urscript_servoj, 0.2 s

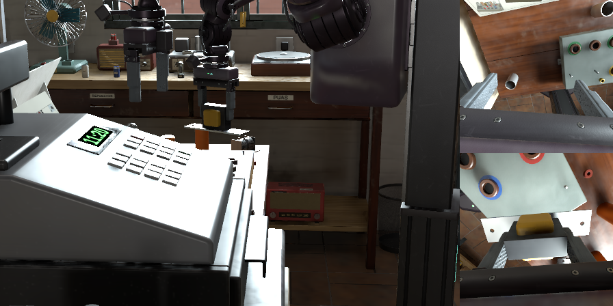R joints 119 50 -128 112 -69 12 74, 447 -247 165, -1 1 -100, 96 -27 -1, 72. L joints -21 137 34 122 -67 37 151, 409 250 313, 0 0 -100, -2 -100 0, 110. Torso joints 805. Base. Camera -175 1540 561, 30 -92 -26, -95 -31 0
servoj([2.0752, 0.8696, -2.2325, 1.9487, -1.2107, 0.2083, 1.2853]) # right
rq_move(88) # right
servoj([-0.3706, 2.3863, 0.5896, 2.1257, -1.1689, 0.6459, 2.6409]) # left
rq_move(0) # left
set_torso([0.805])
set_base([0.000, 0.000, 0.0000])

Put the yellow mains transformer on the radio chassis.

servoj([2.0684, 0.8478, -2.2283, 1.9594, -1.1969, 0.2072, 1.1612]) # right
rq_move(118) # right
servoj([-0.3694, 2.3844, 0.5888, 2.1278, -1.1691, 0.6449, 2.6411]) # left
set_base([0.000, 0.000, -0.0004])
